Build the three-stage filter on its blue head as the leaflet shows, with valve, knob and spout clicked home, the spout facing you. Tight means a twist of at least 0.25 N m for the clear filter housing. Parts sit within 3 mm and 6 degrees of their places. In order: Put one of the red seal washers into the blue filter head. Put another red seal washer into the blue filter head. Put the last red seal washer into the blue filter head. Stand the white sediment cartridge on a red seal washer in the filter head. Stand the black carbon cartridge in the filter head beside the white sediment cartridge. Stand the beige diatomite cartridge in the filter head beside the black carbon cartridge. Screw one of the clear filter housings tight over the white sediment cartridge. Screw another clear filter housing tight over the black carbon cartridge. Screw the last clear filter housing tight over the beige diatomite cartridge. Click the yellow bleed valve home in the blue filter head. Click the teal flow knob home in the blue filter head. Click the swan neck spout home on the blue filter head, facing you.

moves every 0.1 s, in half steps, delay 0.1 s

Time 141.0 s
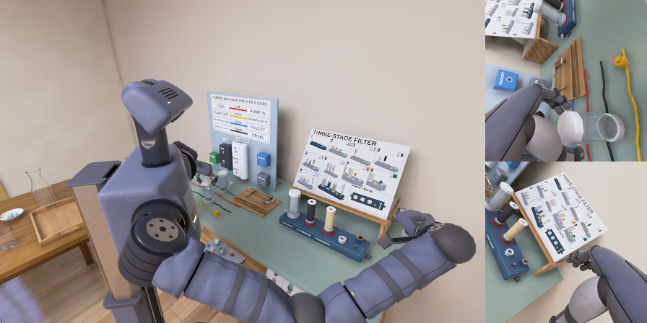C524 R607619382525591534511462592096t515488623i521606624m504606625r487607622l472604602e528620328 L448653531508592537402500521055t515489625i524418626m507419626r490460566l478461559e388648464

Lt500495500i500505500m500506500
Lm500503499
Lt501482497i499508499m499508497r500499498l501500498
Lt502469492i498514497m499514495r500500497
Lt503465490i498516496m499516494l501499497
Lt503465490i498520496m500519494r500500497
Lr500500497l501500497
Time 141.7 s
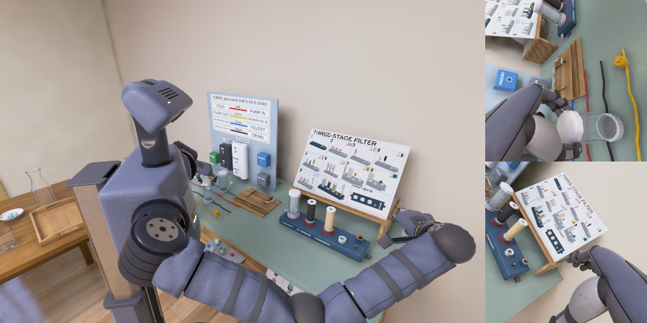C524 R607619382525591534511462592096t515488623i521606624m504606625r487607622l472604602e528620328 L448653531508593537402500521045t516484624i524423625m506424625r490460563l479461557e388648464

Lt502465490l500500498
Lr500500497l500500498
L500498500l500500498
L510490502
L522480505r500499498l500499498
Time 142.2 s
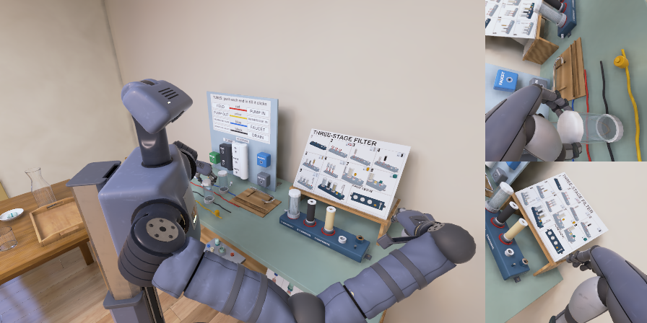C524 R607619382525591534511462592096t515488623i521606624m504606625r487607622l472604602e528620328 L448653531508593537402500521045t515485625i524424626m506425625r490460559l479460554e388648464

L550474507
L577470511500502500500e531504571
L596470511r500499498l500499499
L604472509500502500500
L609472505
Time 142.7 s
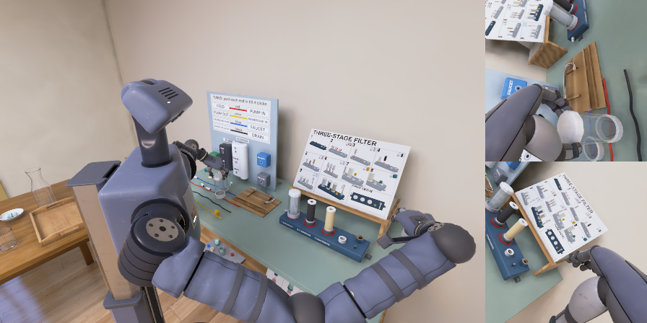C524 R607619382525591534511462592096t515488623i521606624m504606625r487607622l472604602e528620328 L466646534508593537402499522045t515485625i524424626m506425625r490459557l478459552e394648479

L608472501502502499500t503465490r499498499
L607472497502504499500
L609470493
L606468487499504498500
L605466482499504498500e574466573
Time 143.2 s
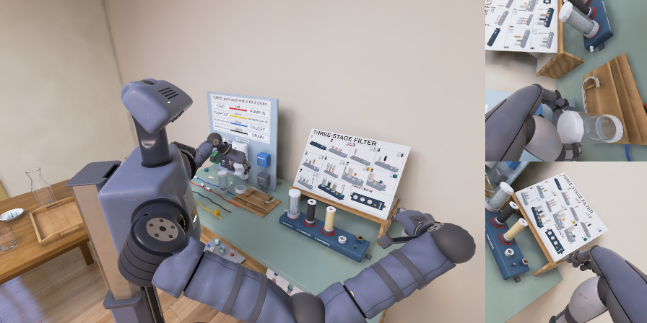C524 R607619382525591534511462592096t515488623i521606624m504606625r487607622l472604602e528620328 L495639533508592537403499524045t515485625i524424626m506425625r490457556l478459551e409643502

L603464474499504498500e576460569
L601460468500504500500
L597456460499504498500
L593454456500506497500
L587454448
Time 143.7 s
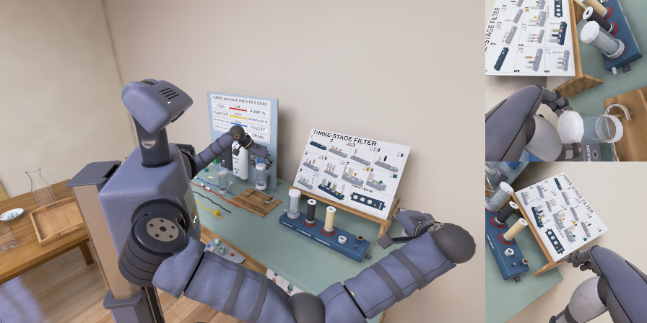C524 R607619382525591534511462592096t515488623i521606624m504606625r487607622l472604602e528620328 L522629525509593536404499527045t515485625i524424626m506425625r490457556l478459551e429630522

L580452443499504498500e574420542
L570454444499504498500e577436527
L563456445499504498500e589474504
L562456440499506498500e604506484
L564452430e621512470
